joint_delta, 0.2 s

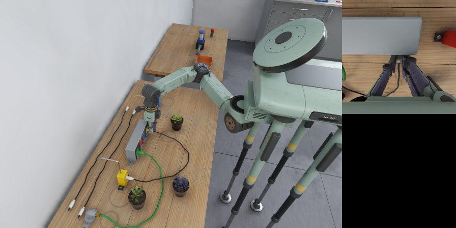R joints 53 101 -80 113 -76 92 62, 670 43 62, 1 3 -100, -1 -100 -3, 12. Torso joints 618. Base. Camera 395 865 975, 15 -72 -68, -97 -22 2

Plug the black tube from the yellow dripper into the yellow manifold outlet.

R500507509496510507499515 B500500500
